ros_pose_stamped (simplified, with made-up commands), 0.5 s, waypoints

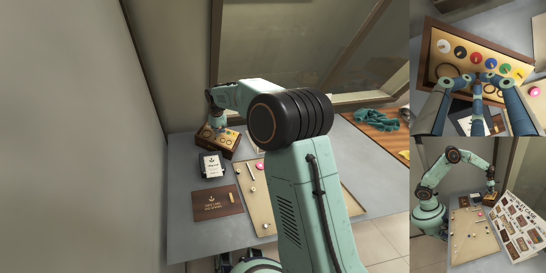R 575 189 117, 14 -10 -98, -56 -83 1, 8, tips 0 -12 146, 10 5 146, -10 6 146. Base. Camera 51 217 665, 66 6 -75, 9 -100 0
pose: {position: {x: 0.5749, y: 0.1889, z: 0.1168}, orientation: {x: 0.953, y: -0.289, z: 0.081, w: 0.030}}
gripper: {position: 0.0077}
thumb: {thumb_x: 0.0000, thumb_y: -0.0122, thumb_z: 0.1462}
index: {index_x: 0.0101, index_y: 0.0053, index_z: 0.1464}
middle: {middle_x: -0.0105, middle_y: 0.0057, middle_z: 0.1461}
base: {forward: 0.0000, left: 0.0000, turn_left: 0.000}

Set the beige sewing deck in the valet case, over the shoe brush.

pose: {position: {x: 0.5770, y: 0.1866, z: 0.0851}, orientation: {x: 0.956, y: -0.290, z: 0.040, w: 0.012}}
gripper: {position: 0.0000}
thumb: {thumb_x: 0.0000, thumb_y: 0.0039, thumb_z: 0.1371}
index: {index_x: -0.0090, index_y: -0.0075, index_z: 0.1324}
middle: {middle_x: 0.0086, middle_y: -0.0070, middle_z: 0.1322}
